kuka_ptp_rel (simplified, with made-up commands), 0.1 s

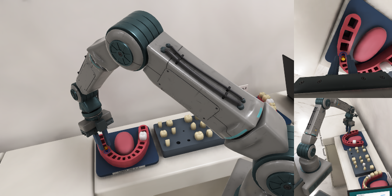R joints -10 48 -14 85 15 60 1, 608 17 77, -19 5 -98, -19 -98 -2, 20. Torso joints 532. Base. Camera 77 379 627, 54 -66 -52, -81 -58 -11

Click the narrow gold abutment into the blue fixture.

PTP_REL {A1 0.02, A2 -0.08, A3 -0.01, A4 0.07, A5 -0.02, A6 0.02, A7 -0.03}
